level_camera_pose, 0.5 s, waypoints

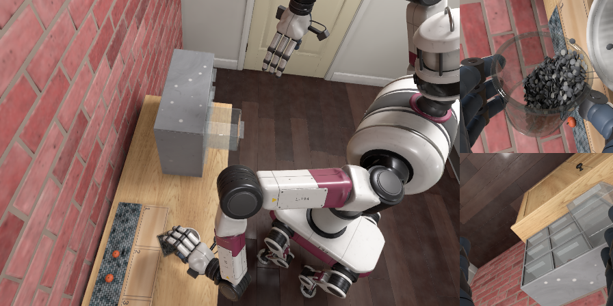R 215 539 702, 0 100 0, -59 0 -81, 126, tips 0 -75 145, 23 74 147, 0 74 147, -23 74 147. L -91 931 259, -82 23 53, 7 95 -29, 64, tips 0 43 145, 23 -36 146, 0 -38 147, -23 -38 147. Camera 1040, 8 84 54, 100 -9 0
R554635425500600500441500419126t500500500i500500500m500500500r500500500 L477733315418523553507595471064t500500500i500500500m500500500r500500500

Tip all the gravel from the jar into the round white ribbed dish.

L478733316419523553497590457049t500464490i500519496m500522496r500522496
